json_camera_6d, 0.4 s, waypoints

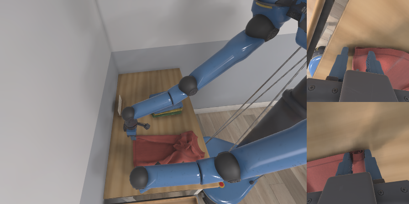R -118 205 869, 0 65 76, -2 -76 65, 28. L -52 394 713, -1 52 85, -44 -77 47, 38. Base. Camera 815, -6 -65 -76
{"right": {"position": [-0.118, 0.205, 0.869], "rotation": [-1.000, 0.015, -0.013, -0.020, -0.757, 0.653], "gripper": 0.028}, "left": {"position": [-0.052, 0.394, 0.713], "rotation": [-0.899, 0.370, -0.235, -0.438, -0.768, 0.467], "gripper": 0.038}, "base": [0.000, 0.000, 0.000]}

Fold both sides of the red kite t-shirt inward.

{"right": {"position": [-0.118, 0.211, 0.875], "rotation": [-1.000, 0.014, -0.015, -0.021, -0.757, 0.653], "gripper": 0.028}, "left": {"position": [-0.052, 0.398, 0.718], "rotation": [-0.899, 0.368, -0.237, -0.437, -0.769, 0.467], "gripper": 0.038}, "base": [0.000, 0.000, 0.000]}
